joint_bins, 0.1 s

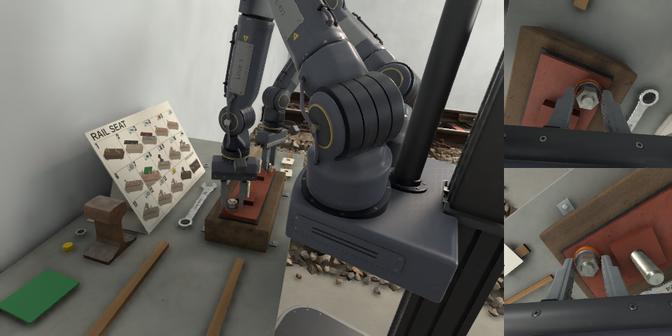R joints 15 52 20 118 -75 37 -105, 389 -165 112, 0 0 -100, 12 99 0, 33. L joints -36 57 -27 125 26 8 120, 337 114 111, 0 0 -100, 79 62 0, 33. Torso joints 581. Base. Camera -42 660 514, 47 -78 -42, -84 -54 8

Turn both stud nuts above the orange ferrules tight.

129 128 130 128 127 129 108 0 126 129 125 128 139 129 139 0 128 128 128 128
